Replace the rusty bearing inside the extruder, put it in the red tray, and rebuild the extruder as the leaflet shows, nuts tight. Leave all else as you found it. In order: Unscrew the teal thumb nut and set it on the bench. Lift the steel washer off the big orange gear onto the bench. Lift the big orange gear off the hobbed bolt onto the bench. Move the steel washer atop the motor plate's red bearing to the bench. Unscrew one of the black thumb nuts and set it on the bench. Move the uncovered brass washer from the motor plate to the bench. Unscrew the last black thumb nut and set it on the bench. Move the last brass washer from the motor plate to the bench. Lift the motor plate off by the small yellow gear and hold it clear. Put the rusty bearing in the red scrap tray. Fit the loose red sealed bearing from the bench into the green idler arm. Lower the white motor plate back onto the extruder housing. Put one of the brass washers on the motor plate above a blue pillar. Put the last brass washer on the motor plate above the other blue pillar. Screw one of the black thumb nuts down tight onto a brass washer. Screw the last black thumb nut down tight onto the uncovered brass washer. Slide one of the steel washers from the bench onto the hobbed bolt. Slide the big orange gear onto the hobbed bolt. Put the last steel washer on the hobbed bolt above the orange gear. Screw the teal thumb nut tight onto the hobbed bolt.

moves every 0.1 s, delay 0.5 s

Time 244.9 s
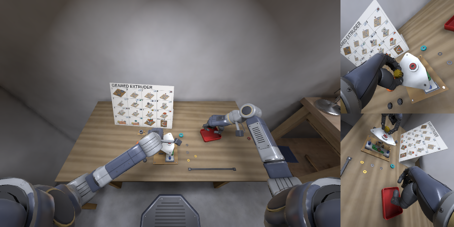C550 R557647341500600500407500536013t517527606i517567607m506543574r490540566l479539559e594613261 L484647325500600500501500400019t515471624i524436625m506437626r490458556l478459551e418621263 E500550

R451503485500513500500 L478499499e483493489
R452502486500513500500 L479498498e484492490
R453501486500512500500 L482498498
R457503486500511500500 L486498499
R470514490500508500500 L493499499
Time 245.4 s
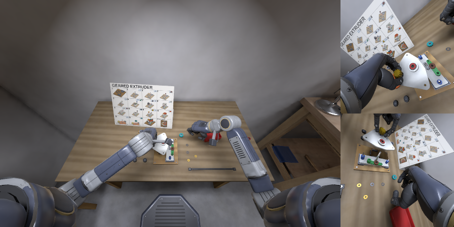C550 R533651334500600500417500555014t517527606i517568607m506544574r490540566l479539559e582622253 L474647325500600500501500400019t515471624i524436625m506437626r490458556l478459551e411619257 E500550

R484523495501504500500
R494524497 L501498499
R499518498500501501500
R501510499
hold
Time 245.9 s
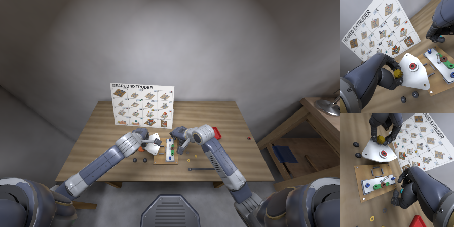C550 R507653326500600500432500573014t517527606i517568607m506544574r490540566l479539559e569628250 L464647325500600500501500400020t515471624i523436625m506437626r490457556l478459551e403615252 E500550

Lt501474490
hold
hold
hold
hold
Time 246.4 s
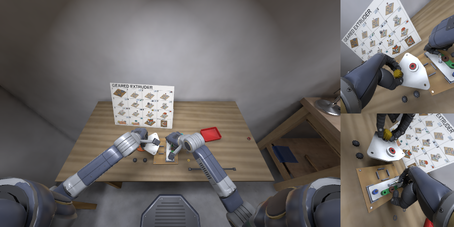C550 R502663325500600500435500576014t517527606i517568607m506544574r490540566l479539559e561629243 L463647325500600500501500400020t515471624i523436625m506437626r490457556l478459551e402615252 E500550

R502499499 L502498499
hold
hold
hold
R500506498498500498500
R500511499496500496500
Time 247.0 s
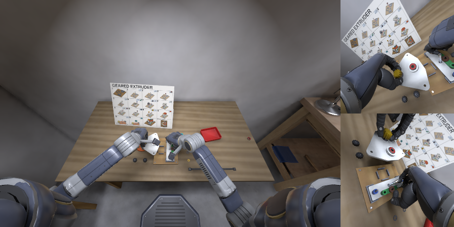C550 R502663325500600500435500576014t517527606i517568607m506544574r490540566l479539559e561629243 L463647325500600500501500400020t515471624i523436625m506437626r490457556l478459551e402615252 E500550

R500512500496500496500
R501512500497500497500
R501511499498500498500
R500510498
R500507498
